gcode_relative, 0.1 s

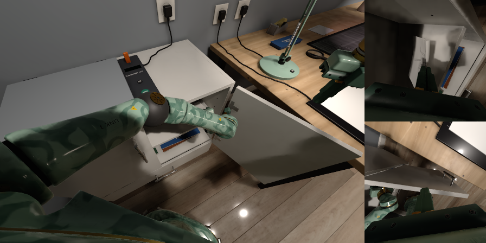R 607 -283 872, -1 0 -100, -8 -100 1, 0. L 636 56 597, 53 55 -64, -45 -46 -77, 2. Camera 235 21 1151, 53 16 -83, 30 -95 0

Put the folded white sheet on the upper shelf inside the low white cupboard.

T1 G91 G1 X0.0 Y0.0 Z0.0 A0.0 B0.0 C0.0 S0.2
T2 G91 G1 X6.6 Y6.3 Z-6.9 A0.0 B-0.3 C-0.2 S0.0
